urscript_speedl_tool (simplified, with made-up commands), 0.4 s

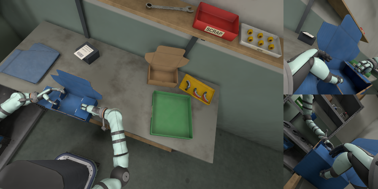R -205 839 254, -51 83 20, -78 -55 31, 55, tips 13 5 104, 18 73 105, 3 73 105. L -374 834 323, 92 16 -37, -39 9 -92, 62, tips 15 -3 105, 18 -76 105, 5 -78 105. Base. Camera 1757, 13 90 41, 99 -15 0

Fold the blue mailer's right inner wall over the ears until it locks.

right: speedl(in_tool([0.000, -0.001, 0.025, 0.63, 0.00, 0.00]), a=5)
right: rq_move(80)
right: set_thumb([0.000, 0.000, 0.000])
right: set_index([0.000, 0.000, 0.000])
right: set_middle([0.000, 0.000, 0.000])
left: speedl(in_tool([0.000, 0.000, 0.000, 0.00, 0.00, 0.00]), a=5)
left: rq_move(59)
left: set_thumb([0.000, 0.000, 0.000])
left: set_index([0.000, 0.000, 0.000])
left: set_middle([0.000, 0.000, 0.000])
set_base([0.000, 0.000, 0.000])
